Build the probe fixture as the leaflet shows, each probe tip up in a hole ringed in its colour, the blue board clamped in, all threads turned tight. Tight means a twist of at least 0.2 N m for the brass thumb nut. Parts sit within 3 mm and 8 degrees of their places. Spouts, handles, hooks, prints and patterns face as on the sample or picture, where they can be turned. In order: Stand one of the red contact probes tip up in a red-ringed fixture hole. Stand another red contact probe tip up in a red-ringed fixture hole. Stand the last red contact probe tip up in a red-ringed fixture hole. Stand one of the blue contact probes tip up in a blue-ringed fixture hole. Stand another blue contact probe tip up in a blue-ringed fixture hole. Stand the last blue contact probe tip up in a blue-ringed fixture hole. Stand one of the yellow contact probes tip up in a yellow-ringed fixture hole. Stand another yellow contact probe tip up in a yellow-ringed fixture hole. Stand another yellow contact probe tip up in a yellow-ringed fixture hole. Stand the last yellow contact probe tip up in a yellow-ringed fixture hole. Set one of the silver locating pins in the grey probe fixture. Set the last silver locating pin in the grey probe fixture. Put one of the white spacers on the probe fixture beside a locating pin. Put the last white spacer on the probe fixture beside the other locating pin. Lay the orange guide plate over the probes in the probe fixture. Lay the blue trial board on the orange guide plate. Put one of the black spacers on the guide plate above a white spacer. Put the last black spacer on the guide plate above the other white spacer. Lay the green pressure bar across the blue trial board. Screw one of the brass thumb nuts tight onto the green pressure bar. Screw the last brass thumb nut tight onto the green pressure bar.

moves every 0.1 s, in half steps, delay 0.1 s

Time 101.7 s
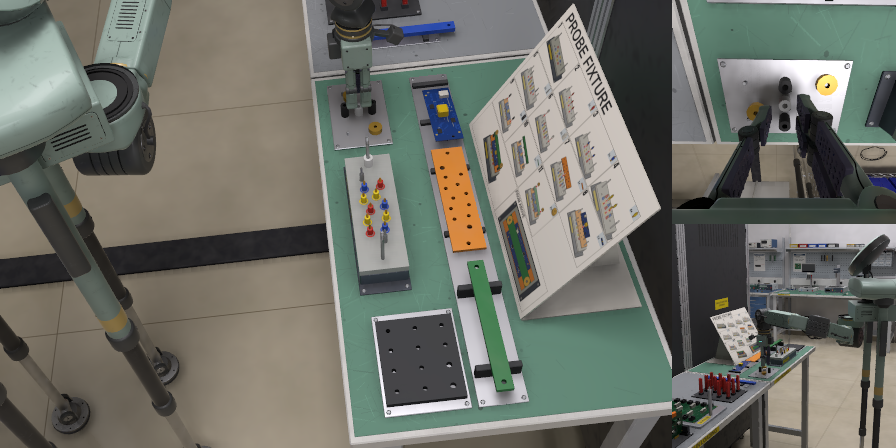C554 R494760516500600500510500401028e409701547

R500466500500500500540
R501458498
R501468498
R500484500
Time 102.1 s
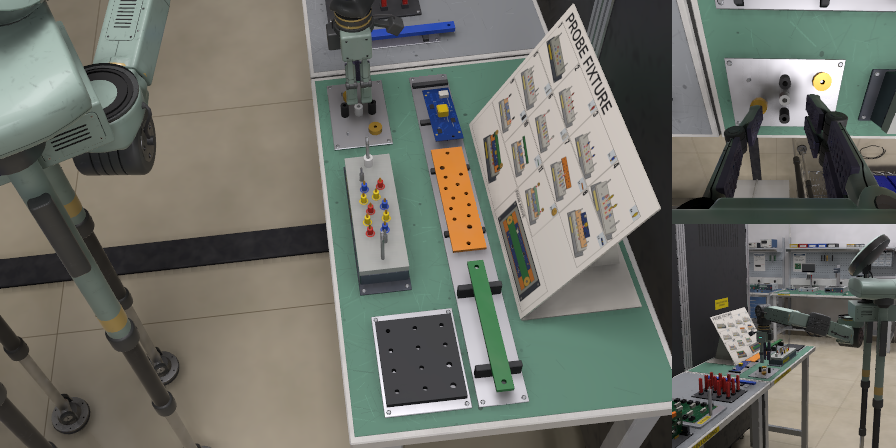C554 R495754516500600500510500401052e409698546

hold
hold
hold
R500510500500500500460
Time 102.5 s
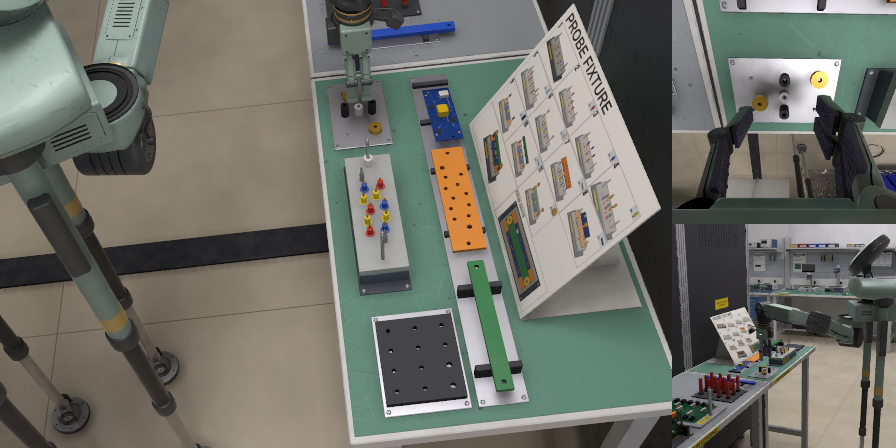C554 R494752516500600500510500401069e409697546

R500520500500500500460
R500526500500502500460
R500528500500502500460
R500528500
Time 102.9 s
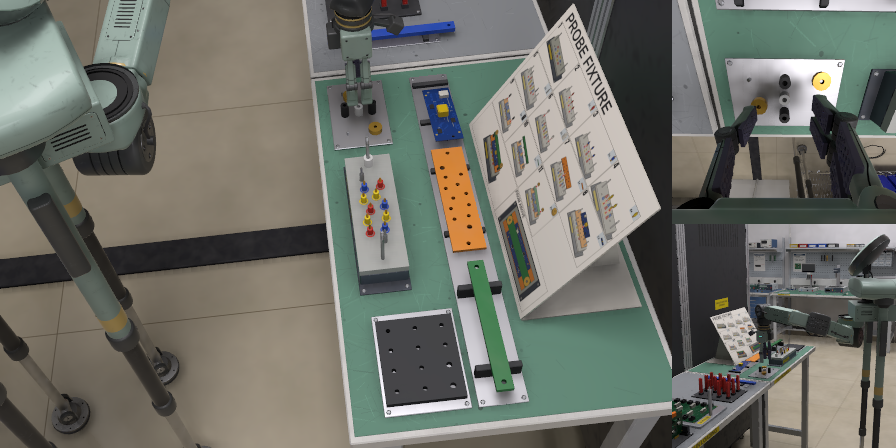C554 R494755516500600500510500400057e409699546

R500530500
R500528500
R500528500
R500526500
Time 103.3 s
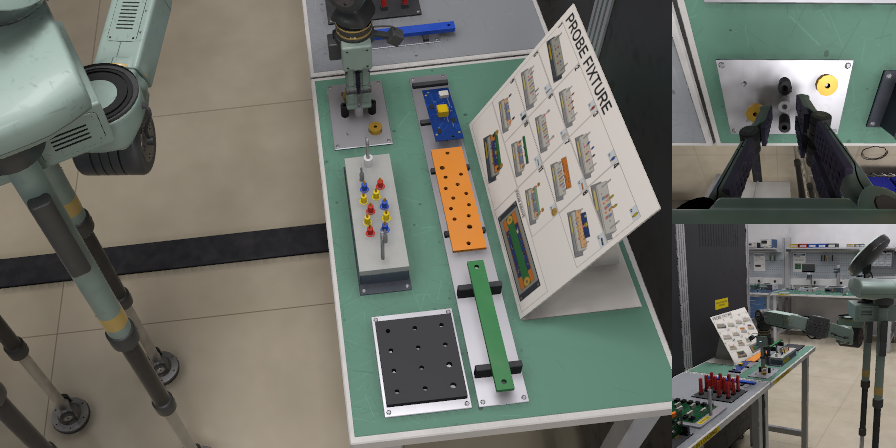C554 R494762516500600500509500400024e410702547

R500522500
R500516500
R500510500500500500476
R500506500
